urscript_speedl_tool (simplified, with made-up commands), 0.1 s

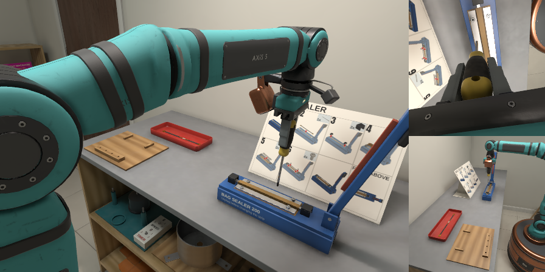R 217 276 585, 0 100 0, -60 0 -80, 33. Base. Camera 518, 1 42 91, 100 -2 0

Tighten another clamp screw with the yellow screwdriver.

speedl(in_tool([0.079, 0.037, -0.007, 0.01, -0.01, -1.82]), a=5)
rq_move(202)
set_base([0.000, 0.000, 0.00])
